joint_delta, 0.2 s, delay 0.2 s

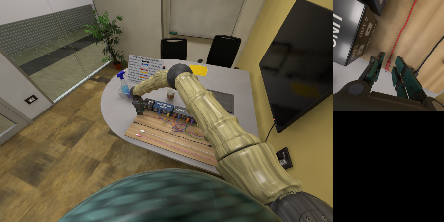R joints 92 -6 36 55 -50 -50 -28, 876 109 57, 0 -1 -100, -96 29 0, 31. Torso joints 794. Camera 127 -12 890, 65 -10 -75, -15 -99 0

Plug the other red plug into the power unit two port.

R499500499501500503501489
